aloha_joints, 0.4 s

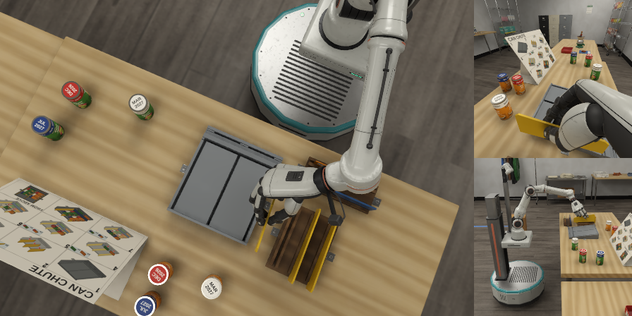R joints -14 19 85 -71 74 114, 771 2 132, 57 1 -82, 1 -100 0, 0, tips 21 55 176, 34 75 178, 8 77 178, -14 58 83, -30 58 75. Torso joints 338. Base. Camera 824 -67 1220, -15 -6 -99, -40 91 1
[-0.237, 0.334, 1.485, -1.241, 1.286, 1.982, 0.00, 0.021, 0.055, 0.176, 0.034, 0.075, 0.178, 0.008, 0.077, 0.178, -0.014, 0.058, 0.083, -0.030, 0.058, 0.075, 0.338, 0.000, 0.000, 0.000]

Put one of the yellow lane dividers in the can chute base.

[-0.197, 0.288, 1.568, -1.236, 1.227, 2.007, 0.00, 0.023, 0.071, 0.170, 0.032, 0.067, 0.175, 0.008, 0.070, 0.174, -0.014, 0.059, 0.081, -0.030, 0.059, 0.073, 0.338, 0.000, 0.000, 0.000]
